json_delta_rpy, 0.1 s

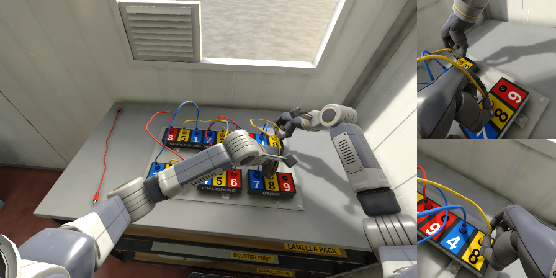R 637 -208 867, -3 35 -94, 99 17 3, 0, tips 18 40 105, 19 54 106, 7 45 63, -10 43 56, -22 42 51. L 457 -171 867, -15 -31 -94, -88 47 -2, 0, tips 19 -38 103, 20 -52 106, 7 -45 62, -10 -43 56, -22 -42 51. Base. Camera 106 8 1387, 68 6 -73, 9 -100 0

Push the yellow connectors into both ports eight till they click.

{"right": {"position": {"x": 1.6, "y": -1.3, "z": 9.8}, "rotation": {"roll": 0.0, "pitch": 0.1, "yaw": 0.0}}, "left": {"position": {"x": 2.6, "y": -1.3, "z": 8.1}}}
